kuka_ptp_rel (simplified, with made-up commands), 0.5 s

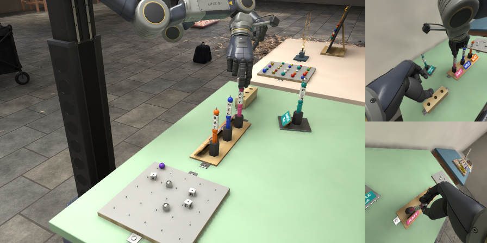R joints -35 58 -35 37 -4 -106 114, 521 78 148, 0 0 -100, 44 -90 0, 7, tips 9 36 124, 23 55 124, 6 61 126, -10 43 56, -22 41 51. L joints 68 24 -35 95 62 -92 -30, 451 302 205, 1 -41 -91, -93 33 -15, 18, tips 15 -23 124, 15 -71 126, 6 -43 74, -10 -40 66, -21 -39 59. Torso joints 703. Base. Camera 824 -792 487, -45 76 -47, 86 51 0

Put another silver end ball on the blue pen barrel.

R: PTP_REL {A1 -0.07, A2 0.07, A3 0.01, A4 -0.17, A5 0.02, A6 0.06, A7 0.01}
R: GRIP(20.6)
R: SET_thumb({thumb_x 3.2, thumb_y -6.5, thumb_z 1.0})
R: SET_index({index_x 0.0, index_y 7.5, index_z 0.9})
R: SET_middle({middle_x -0.2, middle_y 2.6, middle_z -0.9})
R: SET_ring({ring_x 0.6, ring_y -2.2, ring_z 7.9})
R: SET_little({little_x 0.3, little_y -1.2, little_z 6.1})
L: PTP_REL {A1 0.00, A2 0.04, A3 0.01, A4 -0.10, A5 0.03, A6 0.01, A7 -0.04}
L: GRIP(18.1)
